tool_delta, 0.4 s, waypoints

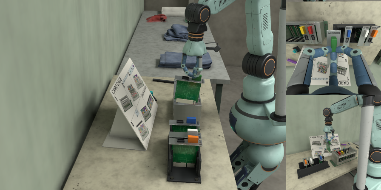R 210 507 1291, 0 100 0, -57 0 -82, 5, tips 0 -12 143, 10 8 143, -5 4 141. Base. Camera 1668, 0 42 91, 100 -1 0

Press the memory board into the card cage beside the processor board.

R446401499501500500541t501536468i461470446m534481460 B500500500
